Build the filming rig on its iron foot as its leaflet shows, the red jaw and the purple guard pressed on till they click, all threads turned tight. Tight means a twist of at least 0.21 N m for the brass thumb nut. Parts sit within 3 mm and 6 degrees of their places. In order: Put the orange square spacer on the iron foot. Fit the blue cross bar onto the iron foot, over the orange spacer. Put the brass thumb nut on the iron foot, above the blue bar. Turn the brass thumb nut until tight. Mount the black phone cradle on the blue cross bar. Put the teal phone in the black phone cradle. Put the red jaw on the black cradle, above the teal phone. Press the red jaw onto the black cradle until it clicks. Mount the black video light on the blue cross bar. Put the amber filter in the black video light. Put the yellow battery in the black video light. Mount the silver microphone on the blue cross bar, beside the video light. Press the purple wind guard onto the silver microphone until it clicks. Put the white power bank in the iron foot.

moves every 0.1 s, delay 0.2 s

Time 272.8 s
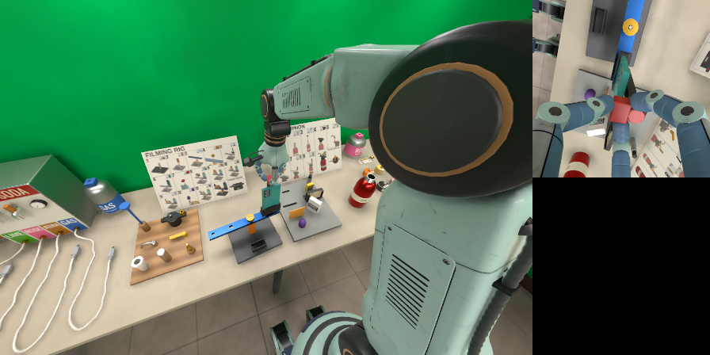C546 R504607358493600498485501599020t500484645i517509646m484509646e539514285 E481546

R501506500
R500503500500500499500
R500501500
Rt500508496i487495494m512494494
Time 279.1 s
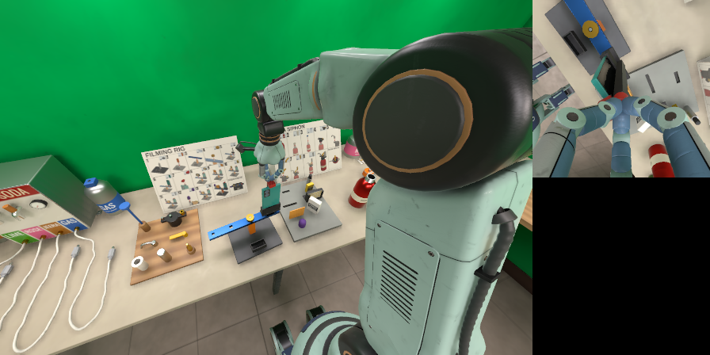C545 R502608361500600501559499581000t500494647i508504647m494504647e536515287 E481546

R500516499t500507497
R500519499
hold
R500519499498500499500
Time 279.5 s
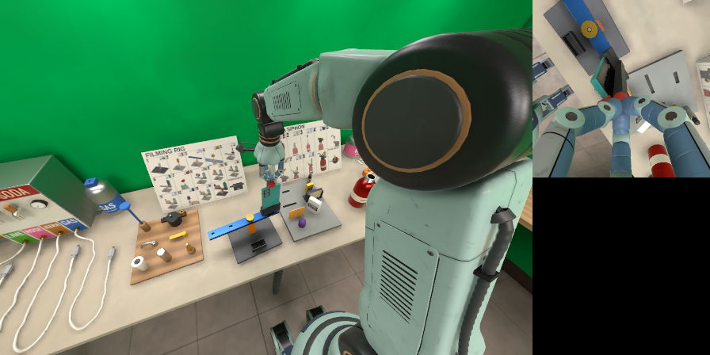C545 R502609362499600502559499581000t500494647i508504647m494504647e536515288 E481546

hold
hold
R500514499
R500509499
R500504500
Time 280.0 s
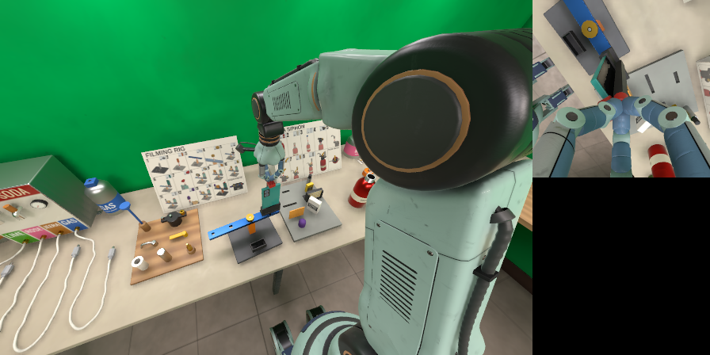C545 R502608362500600501559499581000t500494647i508504647m494504647e536515288 E481546

R500500500m509495495
R500499499t500500498i497499497m502498497
Rt500487499i509505499m490505499
Rt500479500i517510500m482510500
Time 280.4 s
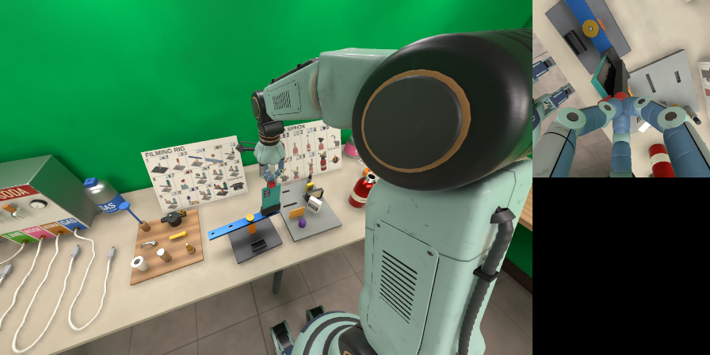C546 R503608361500600500559500581000t500494647i507504647m494504647e536515287 E481546

Rt500480501i517510501m482510501
hold
Rt500496500m495503500
hold
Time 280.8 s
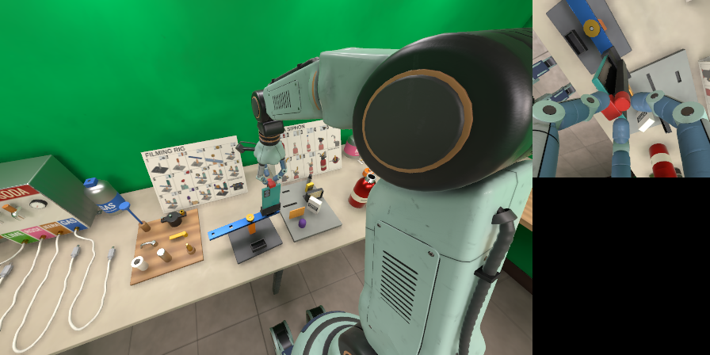C546 R503608361500600500559500581036t500473647i522513647m478512647e536515287 E481546

hold
hold
R501504499
R502509498
R502510497
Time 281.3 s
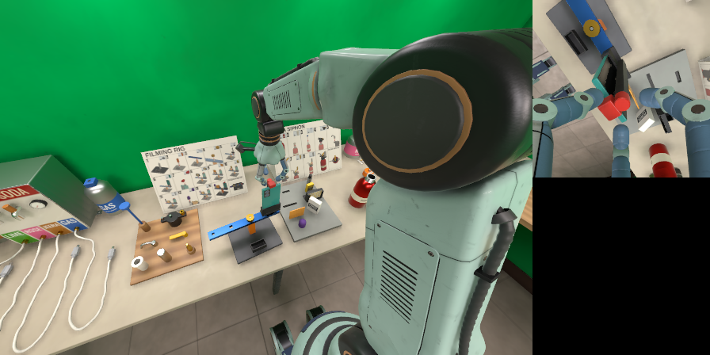C546 R503608361500600500559500581041t500471647i525515647m475514647e536515287 E481546

R502509497
R502506498
R501502499
hold
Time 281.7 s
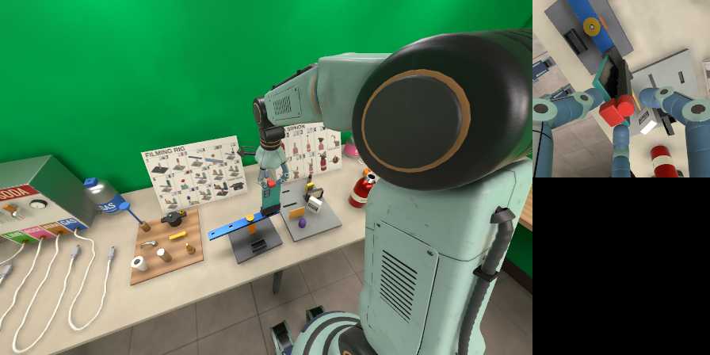C546 R504612360500600500559500581041t500471647i525515647m475514647e536515287 E481546

Rt500506500i495497500m505498500
hold
Rt500506500i495497500m505497500
Rt500506500i495497500m505497500
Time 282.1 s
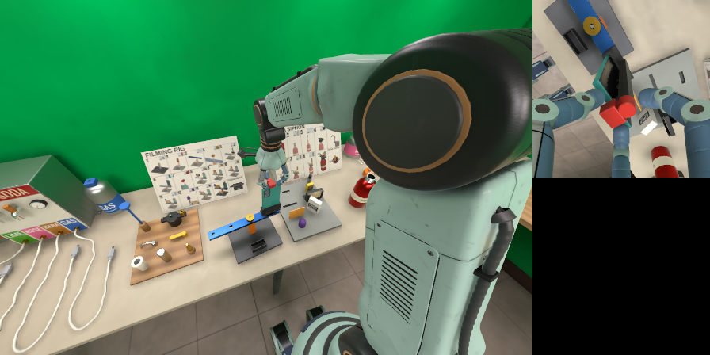C546 R504612360500600500559500581032t500476647i521512647m479513647e536515287 E481546

Rt500506500i495497500m505497500
Rt500501500i499499500m502498500
Rt500504498i495497497m505497497
Rt500507496i491494495m509495495
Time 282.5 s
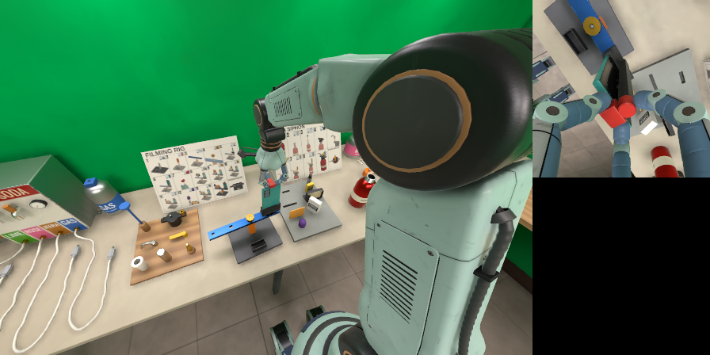C546 R504612360500600500559500581027t500479648i519511648m481511648e536515287 E481546

Rt500510496i488493494m512493494
R500499500t500509496m511493495
R500498500
R500496500
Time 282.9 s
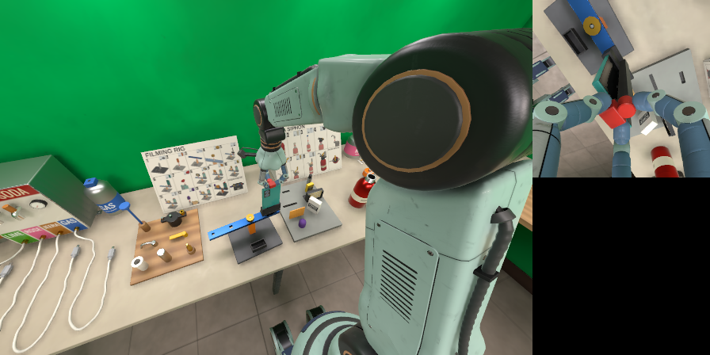C546 R504612360500600500559500581025t500480647i518511646m482511646e536515287 E481546

R500496500
hold
hold
hold
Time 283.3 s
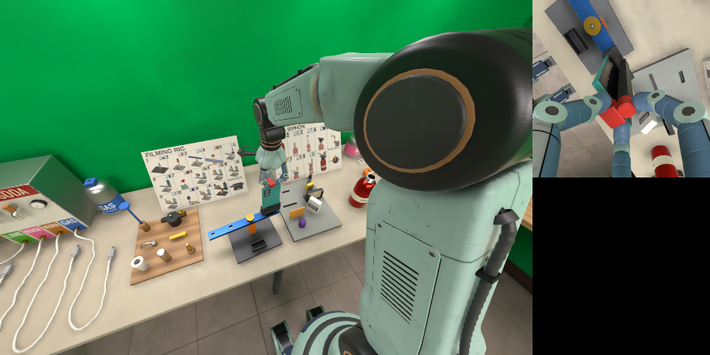C546 R504611360500600500559500581025t500480647i518511646m483511646e537515287 E481546

R500500500
R500502500
R500503500
hold
R500500500
Rt500507497i492495496m507494496
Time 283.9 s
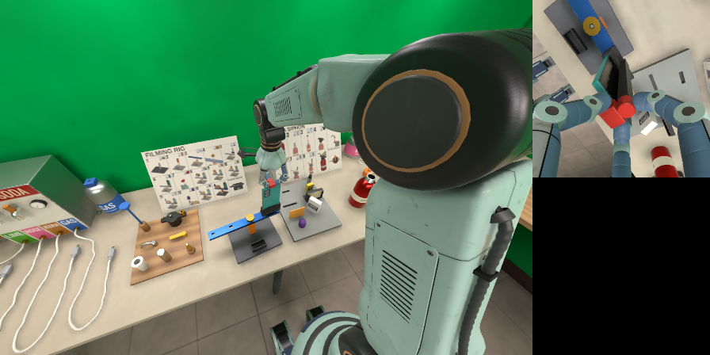C546 R504612360500600500559500581026t500479647i518511647m482511647e536515287 E481546

Rt500502499i497498499m503498499
Rt500499500i501501500m499501500
Rt500497500i503502500m497502500
Rt500495500i504503500m496502500
Rt500493500i505503500m494503500
Rt500495500m496502500
Rt500498500i502501500m498501500
hold
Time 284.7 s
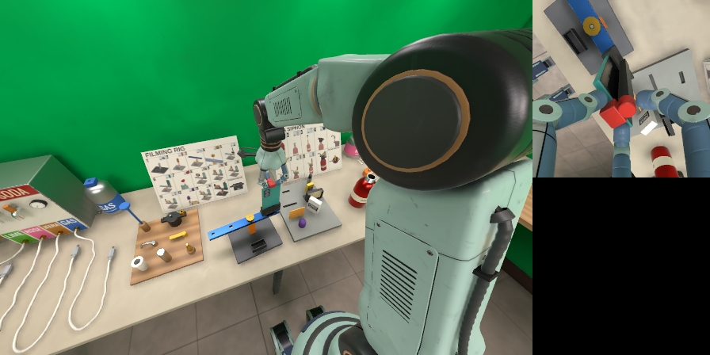C546 R504612360500600500559500581038t500473647i523514647m477514647e536515287 E481546

hold
hold
hold
R500486500
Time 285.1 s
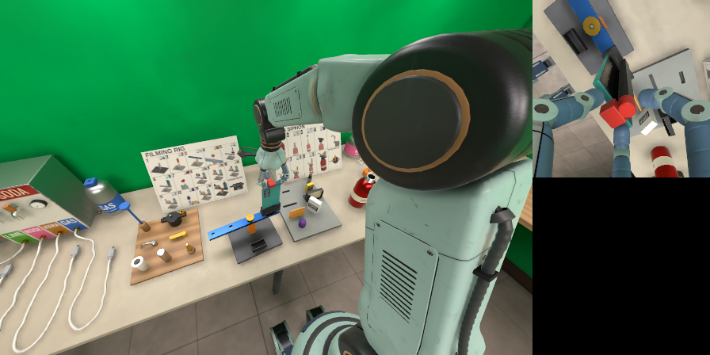C546 R504612360500600500559500581040t500472647i524514647m476514647e536515287 E481546

R502473501500502500500
R512473507500510500500
R523484514500517500500
R534502522500520500500
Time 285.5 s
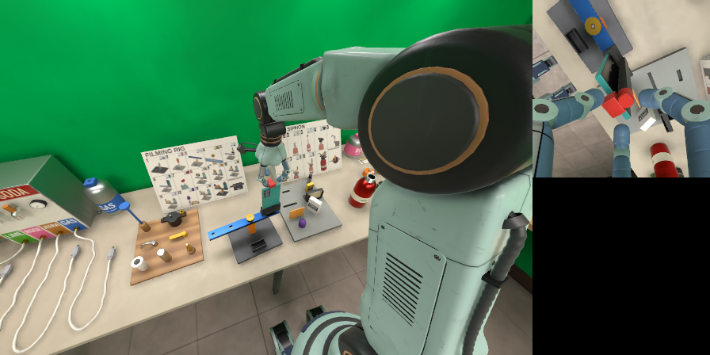C546 R505605360500600500561500579040t500472647i524514647m476514647e538514285 E481546

R542518526500520500500
R545527527500519500500
R546527528500519499500
R546527528500519499500
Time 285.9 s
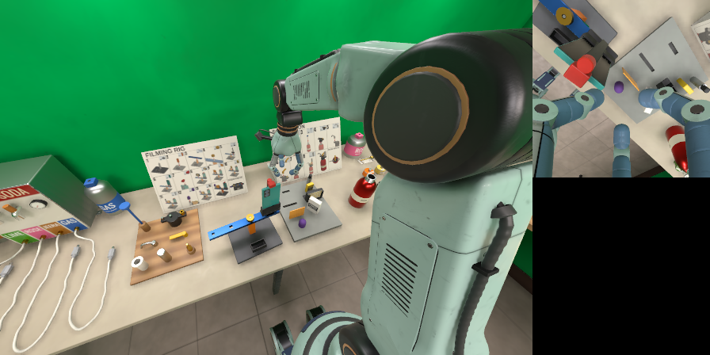C546 R523609371499600500584501555040t500472647i524514647m476514647e541517292 E481546

R545527528501519499500
R545527528501519500500
R545528527501519500500
R541533525501520499500
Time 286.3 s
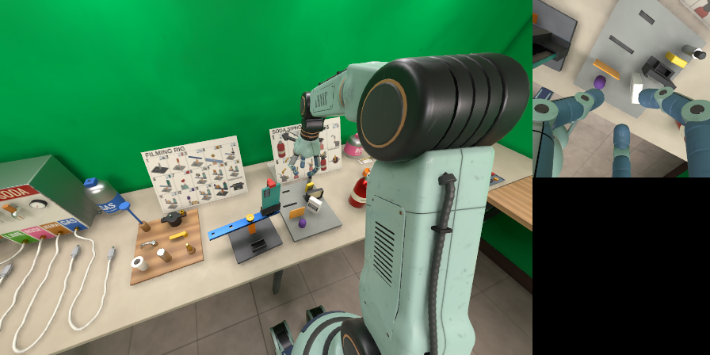C546 R542621384499600499596501528040t500472647i524514647m476514647e546524305 E481546

R534539521501521499500
R521547513501520499500
R509551506501518499500
R502544502501515499500
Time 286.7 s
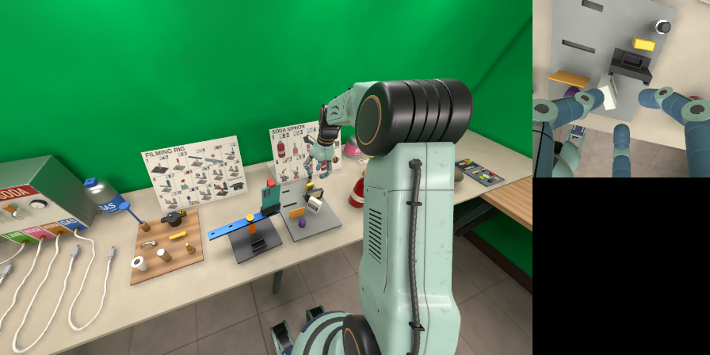C546 R556635392500600500600500502040t500472647i524514647m476514647e551534317 E481546

R500532500500511500500
R499517499
R500506499
hold
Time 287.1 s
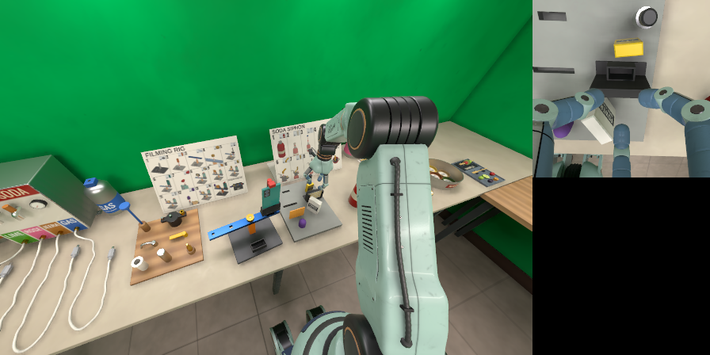C546 R558652393500600499598500482040t500472647i524514647m476514647e552540323 E481546

hold
hold
R499512501
R499524501
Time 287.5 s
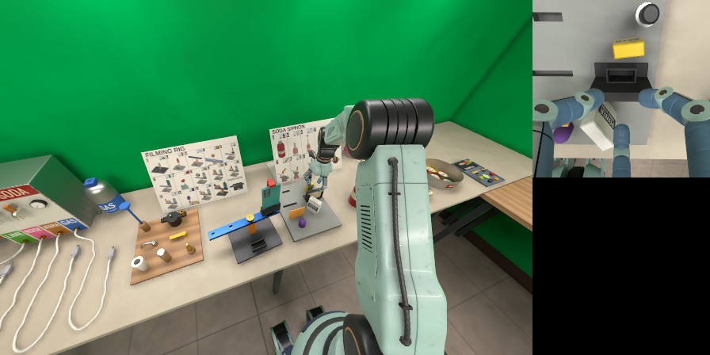C546 R558652393500600500598500482040t500472647i524514647m476514647e552540323 E481546

R500529500500501500500
R500524500
R500514500
hold
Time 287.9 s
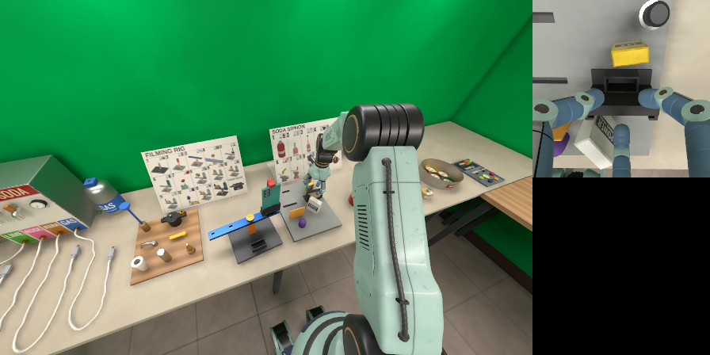C546 R557663393500600500598500481040t500472647i524514647m476514647e552546327 E481546

hold
Rt500505500i496497500m504497500
hold
Rt500505500i496497500m504497500
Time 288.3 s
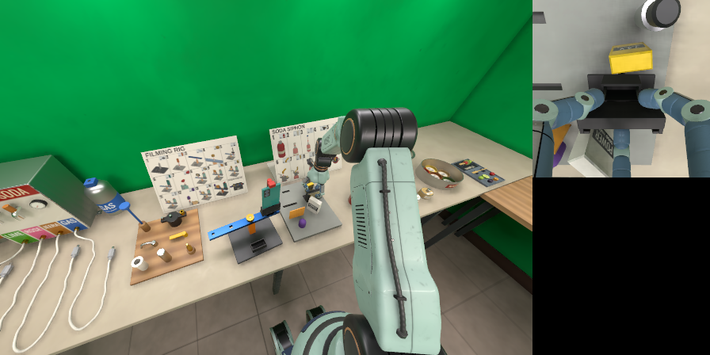C546 R557664394500600500598500481038t500473647i523514647m477514647e552546327 E481546

Rt500505500i495497500m505497500
Rt500505500i495497500
Rt500505500i495497500m505497500
Rt500505500i495497500m505497500
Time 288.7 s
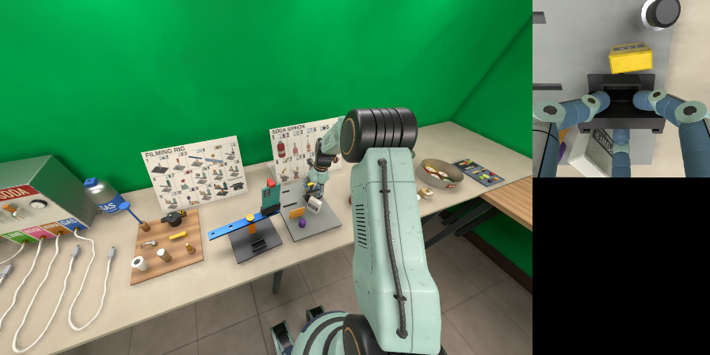C546 R557664394500600500598500481024t500480647i518510647m482510647e552546327 E481546

Rt500505500i495497500m501500500
Rt500500499i495497499m500500499
Rt500499499i494497499
Ri494497499
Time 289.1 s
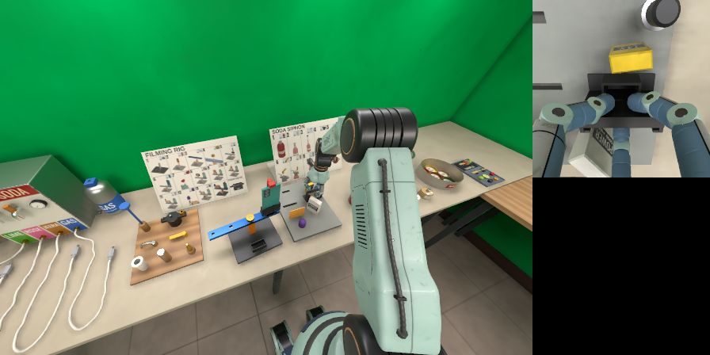C546 R557664394500600500598500481018t500484647i513507647m483510647e552546327 E481546

Ri499500499
Rt500506498i493497496m509495496
Rt500511495i486493491m516491492
Rt500515493i481490488m521489488
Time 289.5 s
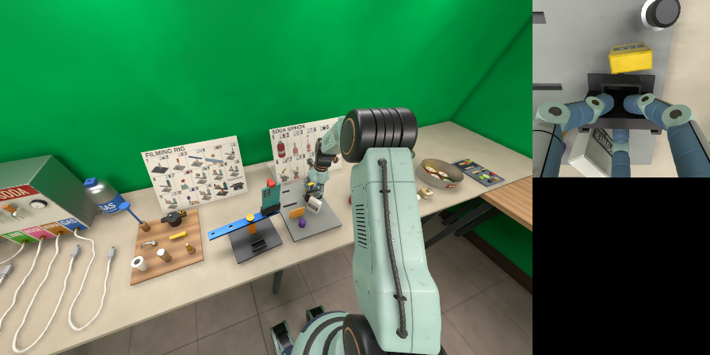C546 R557664394500600500598500481016t500484646i511505646m482510647e552546327 E481546

hold
Ri485497492m521488488
Rt500508496
Ri486498492m520487488
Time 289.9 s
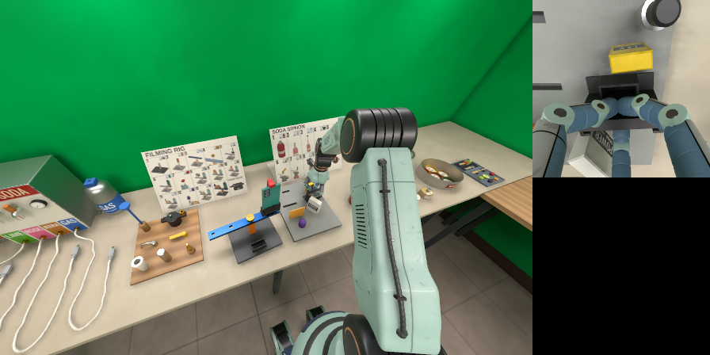C546 R557664393500600500598500481008t500489644i507500644m484510646e552546327 E481546

R500497500m519487489
R500484500
R500468500t500509495i485499492
R498453500i485500492m520487487
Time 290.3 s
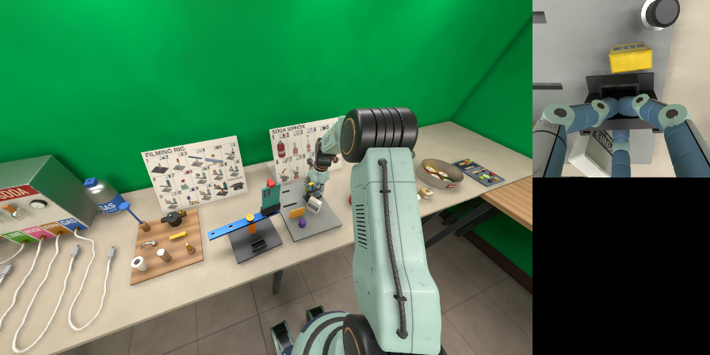C546 R557661393500600500598500481008t500489644i507500644m484509646e552545326 E481546

R494446499
R478453496i485500493m519487488
R461466493499499500500
R447481492
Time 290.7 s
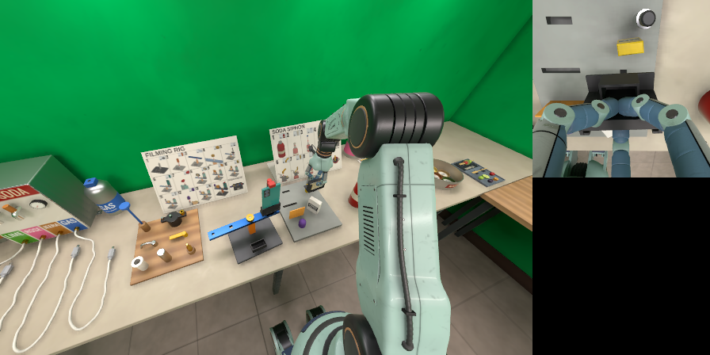C546 R551639392500600500598500481008t500489644i507500644m483509646e550535318 E481546

R442493491i485501493
R440498490
R440498490
R439498490i484502493m520486488
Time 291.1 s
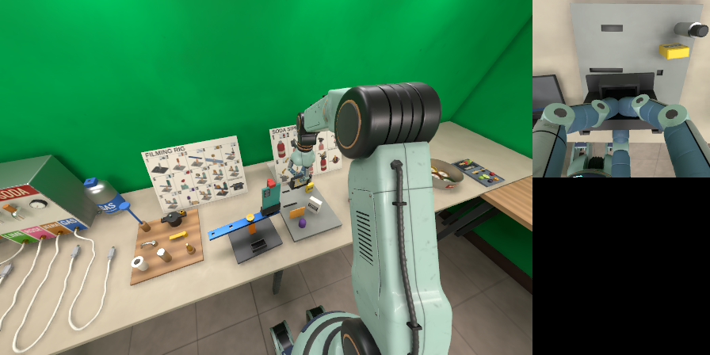C546 R529636388500600499598500482008t500489644i507500644m483509646e540532314 E481546

R440498490499500501500
R440498491
R440498490i486495490m521489488
R440498489
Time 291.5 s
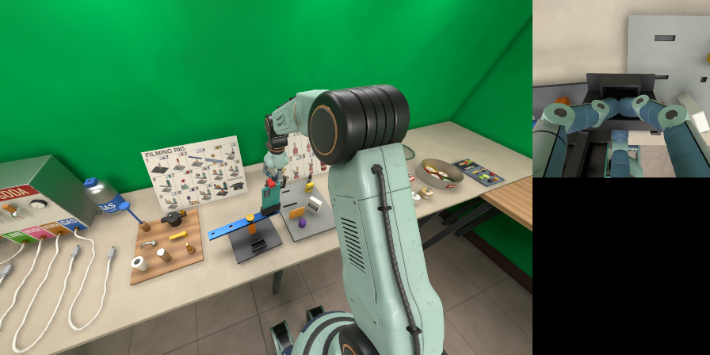C546 R503635384500600499598500482008t500490644i506501644m482508647e530533312 E481546

R441498486
R446498477
R453498466
R465497454
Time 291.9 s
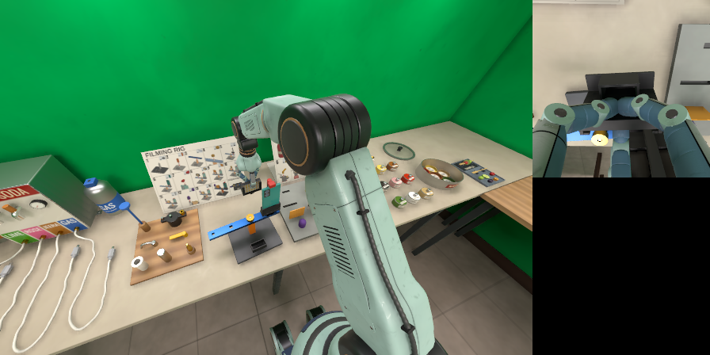C546 R475634374500600498598500482008t500490644i507500643m483509647e519536310 E481546

R477498446499499501500
R487497442
R493499445
R496504458i485497491m519488488
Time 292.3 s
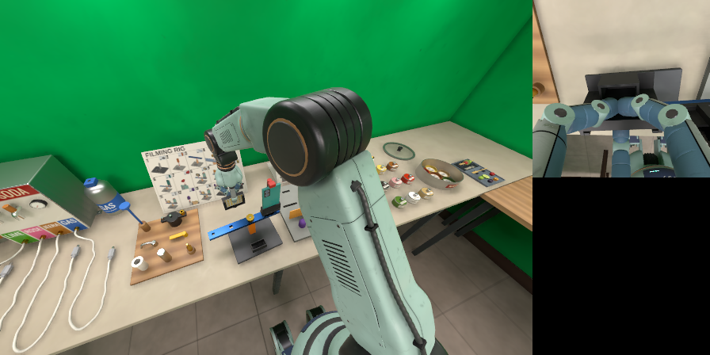C546 R466633351499600498598501483008t500490644i507500643m484509647e517528299 E481546

R498509473
R499508488
hold
hold
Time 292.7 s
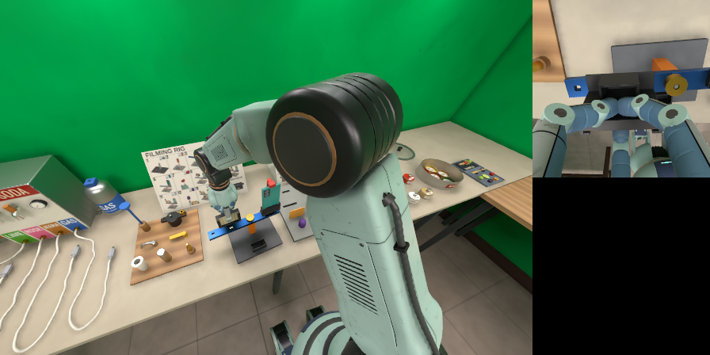C546 R465636341499600498598501483008t500489644i507500643m483509647e518524293 E481546

R501499500
hold
hold
R501504499498499500500i485498492m519487489
R501507498497498499500
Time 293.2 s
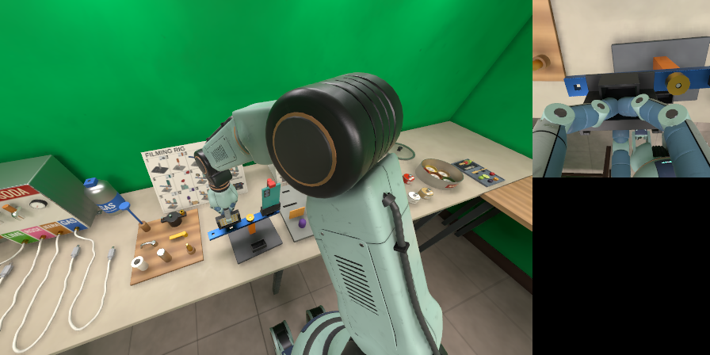C546 R465636341499600497598501483008t500489644i507500643m483509647e518524294 E481546

R501508499497499499500
R500506500
R500503500
R500501500
